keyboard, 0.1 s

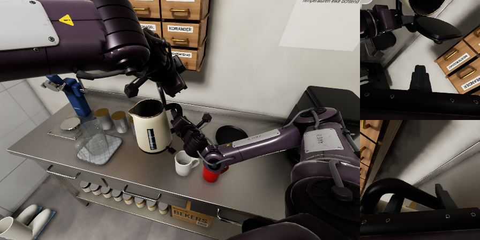R -4 444 527, -27 17 95, 70 71 7, 61. L -5 233 434, 29 64 71, -48 -54 69, 0. Camera 684, 0 67 74, 100 0 0

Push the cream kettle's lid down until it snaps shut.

R> x4
